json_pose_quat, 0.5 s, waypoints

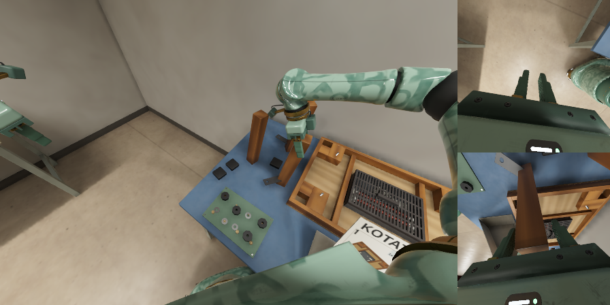R 428 -358 249, -32 -32 -89, 72 -70 -1, 70. L 556 382 358, 21 5 -98, -67 -72 -18, 21. Base. Head -15 50. Camera 153 -20 638, 62 -17 -77, -26 -97 0
{"right": {"position": [0.428, -0.358, 0.249], "rotation": [0.087, 0.896, 0.378, -0.217], "gripper": 0.070}, "left": {"position": [0.556, 0.382, 0.358], "rotation": [0.062, -0.922, 0.371, -0.089], "gripper": 0.021}, "base": [0.000, 0.000, 0.000], "head": [-0.263, 0.871]}

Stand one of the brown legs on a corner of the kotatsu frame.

{"right": {"position": [0.428, -0.359, 0.248], "rotation": [0.087, 0.896, 0.378, -0.216], "gripper": 0.030}}
